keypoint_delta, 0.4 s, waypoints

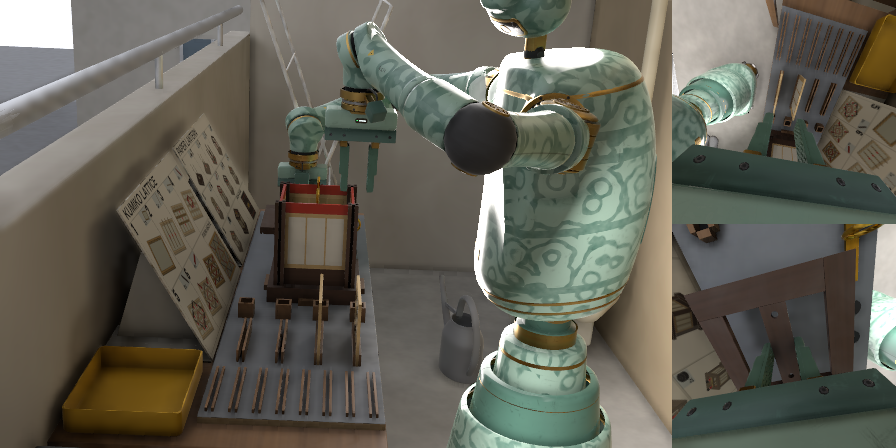R -57 562 1809, 0 100 0, 100 0 0, 29. L 48 335 1265, -1 100 1, -100 -1 1, 30. Base. Camera 1415, 1 31 95, 100 -4 0

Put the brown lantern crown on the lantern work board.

R500557499509501499489501500 L499499500 B500500500
